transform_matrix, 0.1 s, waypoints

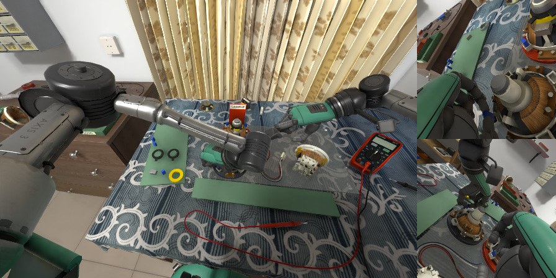R 543 -75 105, -9 33 -94, -26 90 35, 22, tips 17 21 106, 17 73 108, 6 44 74, -10 40 66, -22 39 59. L 438 111 38, -3 9 -100, -55 -83 -6, 2, tips 19 -34 106, 19 -57 108, 6 -45 63, -10 -43 56, -22 -41 51. Base. Head 18 36. Camera 172 27 473, 63 25 -73, 30 -95 -6
right matrix: -0.962 -0.256 -0.094 0.543 -0.273 0.903 0.332 -0.075 0.000 0.345 -0.939 0.105; gripper: 0.022; thumb: 0.017 0.021 0.106; index: 0.017 0.073 0.108; middle: 0.006 0.044 0.074; ring: -0.010 0.040 0.066; little: -0.022 0.039 0.059
left matrix: 0.836 -0.548 -0.028 0.438 -0.544 -0.834 0.094 0.111 -0.075 -0.064 -0.995 0.038; gripper: 0.002; thumb: 0.019 -0.034 0.106; index: 0.019 -0.057 0.108; middle: 0.006 -0.045 0.063; ring: -0.010 -0.043 0.056; little: -0.022 -0.041 0.051
base: 0.000 0.000 0.000
head: 0.315 0.627

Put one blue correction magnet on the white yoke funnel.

right matrix: -0.966 -0.245 -0.086 0.543 -0.260 0.908 0.330 -0.075 -0.003 0.340 -0.940 0.106; gripper: 0.023; thumb: 0.016 0.021 0.106; index: 0.016 0.073 0.108; middle: 0.006 0.043 0.074; ring: -0.010 0.040 0.065; little: -0.021 0.039 0.058
left matrix: 0.842 -0.539 0.016 0.438 -0.538 -0.840 0.067 0.111 -0.023 -0.065 -0.998 0.030; gripper: 0.000; thumb: 0.020 -0.042 0.102; index: 0.020 -0.048 0.103; middle: 0.006 -0.044 0.063; little: -0.021 -0.041 0.052
base: 0.001 0.000 0.000
head: 0.303 0.625
